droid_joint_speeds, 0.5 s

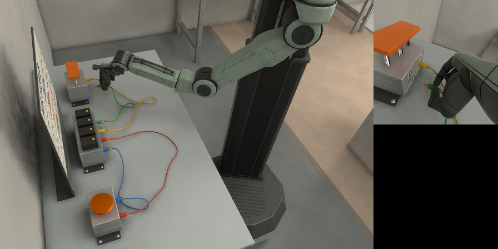R joints 95 38 65 -25 -72 70, -46 -753 40, 15 -30 -94, -92 -38 -2, 0, tips 22 41 129, 25 66 132, 8 54 76, -14 52 67. Torso joints 640. Base. Camera 1026 -304 1013, -67 -3 -74, -10 99 5

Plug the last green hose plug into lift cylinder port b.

[-0.01, 0.04, -0.07, -0.01, 0.03, 0.02, 0.99, 0.000, -0.013, 0.005, -0.002, 0.012, 0.005, 0.000, 0.000, 0.000, 0.000, 0.000, 0.000, 0.000, 0.000, 0.000, 0.000]
